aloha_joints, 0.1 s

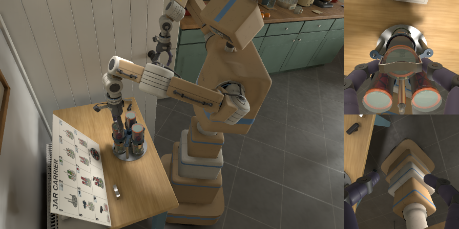R joints 136 29 -110 128 -67 33 -33, 294 -202 286, 0 0 -100, -75 -66 0, 64, tips 0 -41 146, 0 40 147. L joints 115 9 -125 74 -66 31 -86, 468 185 196, 0 0 -100, 50 -87 0, 52, tips 0 33 145, 0 -36 145. Torso joints 533. Base. Camera 272 860 955, -5 -71 -70, -99 -3 10
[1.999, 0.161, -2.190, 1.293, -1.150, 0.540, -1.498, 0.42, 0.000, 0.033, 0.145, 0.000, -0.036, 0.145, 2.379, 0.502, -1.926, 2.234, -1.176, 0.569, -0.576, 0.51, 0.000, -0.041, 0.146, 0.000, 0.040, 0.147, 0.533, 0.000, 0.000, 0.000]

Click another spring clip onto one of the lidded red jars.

[1.973, 0.159, -2.198, 1.291, -1.137, 0.526, -1.497, 0.30, 0.000, 0.001, 0.134, 0.000, 0.013, 0.125, 2.380, 0.499, -1.928, 2.226, -1.178, 0.573, -0.583, 0.51, 0.000, -0.041, 0.146, 0.000, 0.040, 0.147, 0.532, 0.000, 0.000, 0.000]
